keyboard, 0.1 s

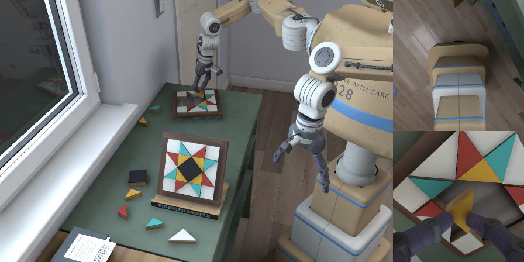R -6 824 1399, -16 98 13, -64 0 -77, 12, tips 0 -13 146, 0 15 147. L 243 657 688, 0 100 0, -66 0 75, 126, tips 0 75 146, 0 -74 147. Base. Camera 1730, -2 60 80, 100 3 0

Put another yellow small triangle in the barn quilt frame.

R> d3 f2 w4 e1 x12
